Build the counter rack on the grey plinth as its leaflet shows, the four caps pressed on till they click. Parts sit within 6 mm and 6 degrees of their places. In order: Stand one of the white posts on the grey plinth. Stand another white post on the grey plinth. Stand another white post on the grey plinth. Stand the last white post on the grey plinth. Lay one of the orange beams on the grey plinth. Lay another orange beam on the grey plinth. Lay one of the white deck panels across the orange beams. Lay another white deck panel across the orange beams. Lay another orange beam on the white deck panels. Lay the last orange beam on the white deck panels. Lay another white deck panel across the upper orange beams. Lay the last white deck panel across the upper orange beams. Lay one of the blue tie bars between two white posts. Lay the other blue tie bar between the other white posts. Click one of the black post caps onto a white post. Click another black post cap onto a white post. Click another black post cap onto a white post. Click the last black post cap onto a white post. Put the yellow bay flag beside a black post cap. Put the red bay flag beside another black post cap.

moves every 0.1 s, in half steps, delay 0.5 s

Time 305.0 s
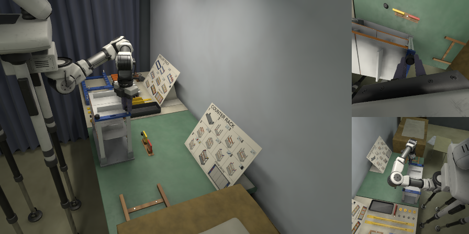C533 R453648489501600500581499441021e432599577

R500512500
R500512500
R500514500498500501500
R500500500500500500500
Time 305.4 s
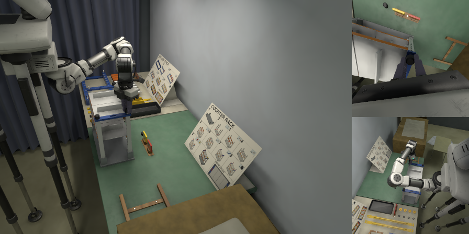C533 R453651489501600500581499441021e432600577

hold
R500500500500500500500
hold
hold
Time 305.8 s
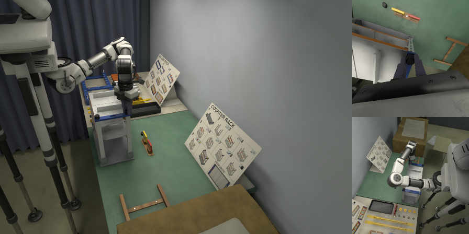C533 R453652489501600500581499441021e432601577

hold
R500500500500500500512
hold
hold
